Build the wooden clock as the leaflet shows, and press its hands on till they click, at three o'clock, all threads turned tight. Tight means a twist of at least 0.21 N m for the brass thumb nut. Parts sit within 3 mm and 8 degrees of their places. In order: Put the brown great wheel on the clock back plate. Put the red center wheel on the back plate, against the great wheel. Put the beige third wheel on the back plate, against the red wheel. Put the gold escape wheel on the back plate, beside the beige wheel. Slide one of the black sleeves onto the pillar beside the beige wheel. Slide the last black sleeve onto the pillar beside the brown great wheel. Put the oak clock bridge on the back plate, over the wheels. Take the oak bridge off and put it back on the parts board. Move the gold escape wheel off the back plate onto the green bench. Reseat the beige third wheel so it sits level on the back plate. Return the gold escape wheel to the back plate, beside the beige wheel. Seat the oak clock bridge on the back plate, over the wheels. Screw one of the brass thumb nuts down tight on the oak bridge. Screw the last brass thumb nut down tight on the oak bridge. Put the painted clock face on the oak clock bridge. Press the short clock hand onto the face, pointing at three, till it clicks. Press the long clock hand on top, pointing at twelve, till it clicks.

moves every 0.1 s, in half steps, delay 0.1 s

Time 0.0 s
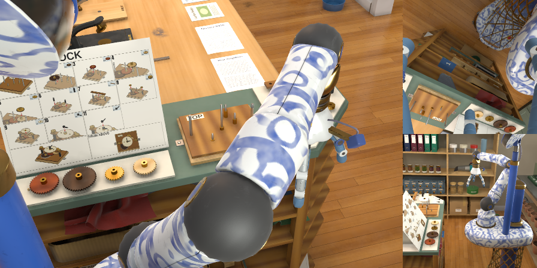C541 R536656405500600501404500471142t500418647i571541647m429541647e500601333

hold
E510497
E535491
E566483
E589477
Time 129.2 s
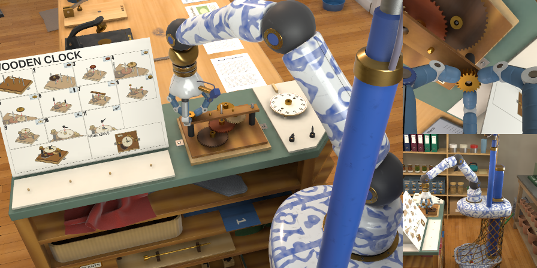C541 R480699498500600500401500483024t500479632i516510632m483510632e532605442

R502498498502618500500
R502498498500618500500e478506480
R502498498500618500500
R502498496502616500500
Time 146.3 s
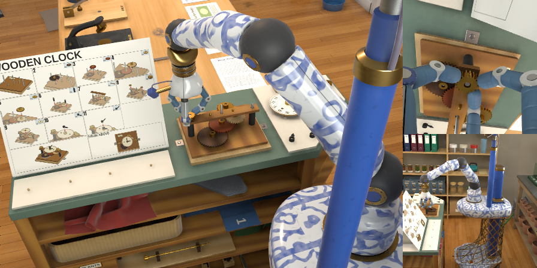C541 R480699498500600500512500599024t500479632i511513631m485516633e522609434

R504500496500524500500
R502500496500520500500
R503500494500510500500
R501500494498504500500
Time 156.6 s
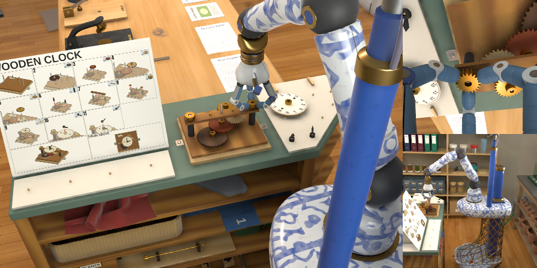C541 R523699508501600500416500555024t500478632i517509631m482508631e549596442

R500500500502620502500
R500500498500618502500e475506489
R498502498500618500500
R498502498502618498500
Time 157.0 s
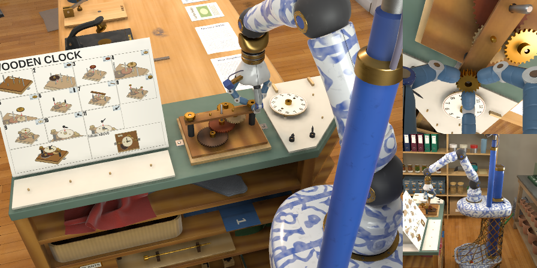C541 R523699509500600500502500600024t500479631i516509631m482509631e543597439

R498502498502618500500i492495496m510494494
R498502498502618500500
R498502498500618500500
R498502498500618500500
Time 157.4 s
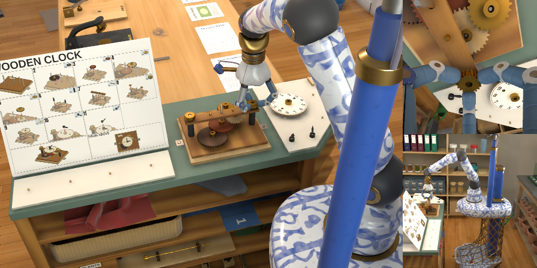C541 R523699508500600500580500561024t500479631i517509631m482509631e538599437

R498502498502616500500e463514486
R498502498502618498500
R498502498500618498500
R498502498500618500500
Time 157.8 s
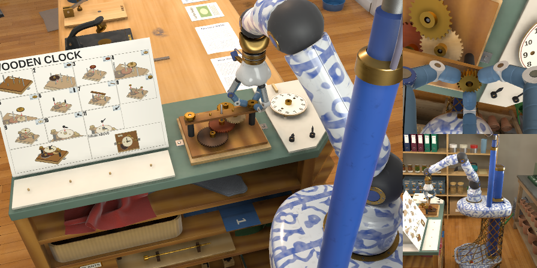C541 R524699508500600500597500476024t500479631i517509632m483510631e531602434

R498502498500610500500
R498502498500568500500
R498502498
hold
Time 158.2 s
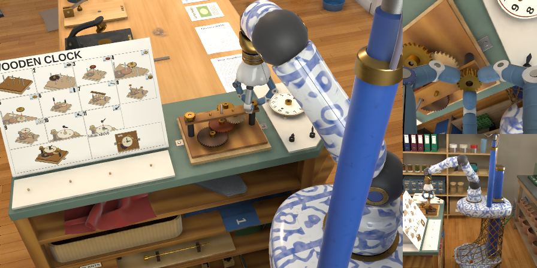C541 R524699508500600500564500423024t500479631i518509632m483509631e527604433

R498502498500500498500i490496494
hold
hold
Rt500504498i492497495m506495496
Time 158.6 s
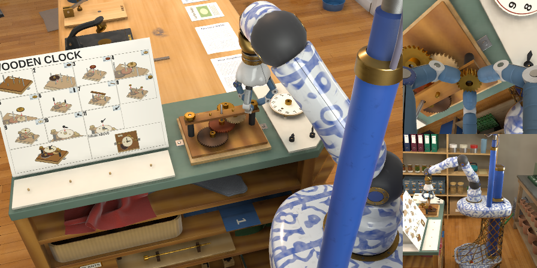C541 R524699508500600501563500422024t500479631i518509632m484509631e526604432

R498500500498496500500t500501500i497499499m502498499
R498500500498488500500t500499500i501500500m499500500
R500500500500472500500t500499500i501500500m499501500
R500500500500434500500t500498500i501501500m498501500
R500500500498400500500t500498500i501501500m498501500
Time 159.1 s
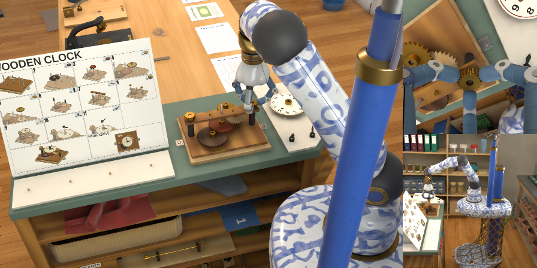C541 R523699508500600500575500434028t500477632i520510632m482510631e529603433

R500500502498386502500t500496500i503501500m497502500
R500500502500384502500t500497500i503501499
R500500500500386500500m498501500e525488509
R500498500498384500500i501502500m498501500
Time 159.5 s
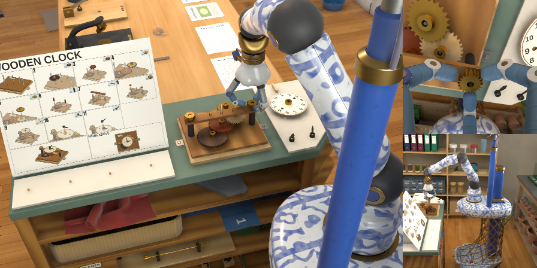C541 R523699508500600500599500513034t500474632i522511632m480512631e536600436

R498498502498384500500m498501501
R500500502500386502500t500500501m498501501
R500500500500384500500
R500498500498384500500
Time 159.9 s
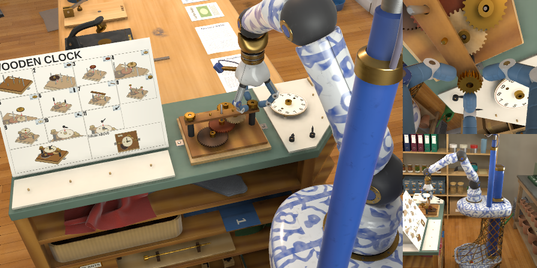C541 R523699508500600500562500578036t500473632i523513632m478513632e541598438

R498500500498386500500
R498500500498384500500
R500500498498384500500
R500500500498384500500e515498506
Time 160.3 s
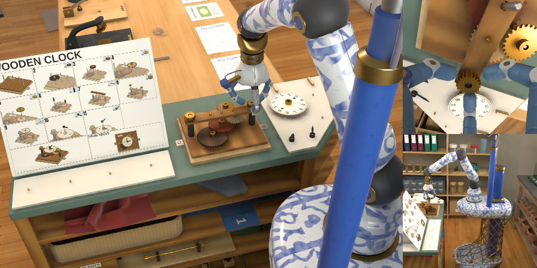C541 R523699508501600500468500595037t500473633i523513632m477513632e547596441

R500498500498384500500
R500498500498386500500
R500500500498386502500
R500500498498384502500
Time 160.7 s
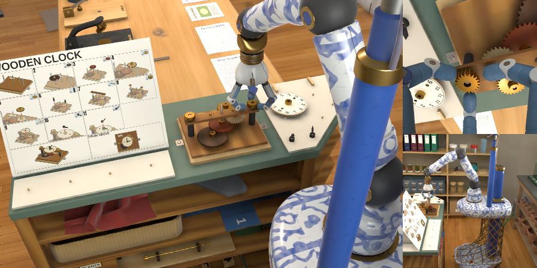C541 R523699508501600500411501546037t500473633i523513632m477513632e550596442

R502500498500384500500
R502500498500386500500
R500500500498384500500
R500500500498384500500
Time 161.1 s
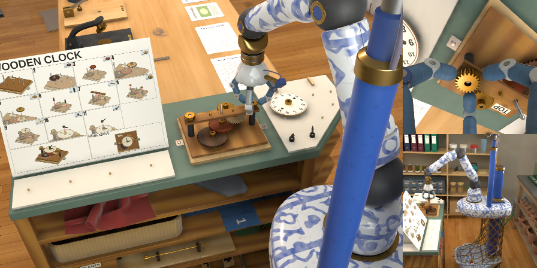C541 R523699508500600500413500451037t500473633i523513632m477513632e555596445

R502500500500386500500e510498503
R502498498500384500500
R502498500498384500500
R502500502498392500500
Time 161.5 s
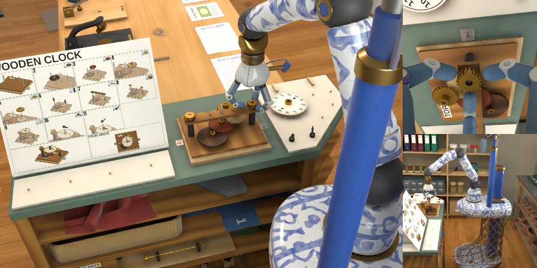C541 R523699508500600500472500404037t500473633i523513632m477513632e557595445

R502500500500434500500
R500500498500478500500
hold
hold
